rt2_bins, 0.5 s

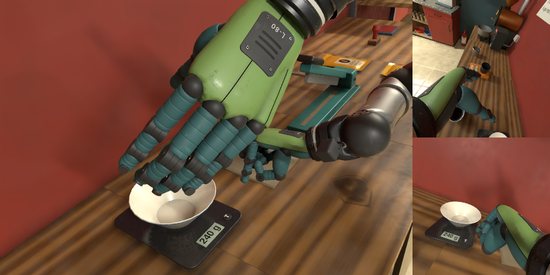R 521 185 114, 48 28 -83, 87 -20 44, 0, tips 21 44 81, 17 47 124, 6 43 75, -10 40 66, -22 39 60. L 472 452 391, 76 6 -64, 24 -95 20, 96, tips 15 12 123, 21 -106 124, 4 -106 125, -13 -107 122, -28 -104 102. Camera 272 683 554, 47 -71 -53, -86 -50 -9

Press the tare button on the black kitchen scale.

0 136 134 101 128 128 128 255 128 128 128 128 128 128 128 128 128 128 128 128 128 128 128 128 128 128 128 128 128 0 128 128 128 128 128 128 128 128 128 128 128 128 128 128 128
